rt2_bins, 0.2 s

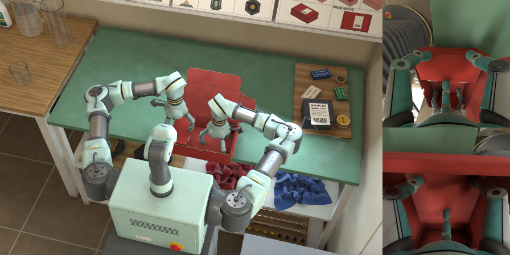R 482 -78 18, -1 1 -100, -88 47 2, 97, tips 0 -58 147, 47 29 147, -49 30 147. L 480 89 88, -4 -4 -100, 87 50 -6, 79, tips 0 51 147, 38 -18 146, -42 -25 147. Base. Camera -618 -270 1553, 59 16 -79, 25 -97 -1

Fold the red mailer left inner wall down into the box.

0 128 128 127 128 128 128 79 128 128 128 129 128 127 127 128 127 128 128 130 136 127 127 82 128 126 128 128 127 127 128 128 128 128 128 128
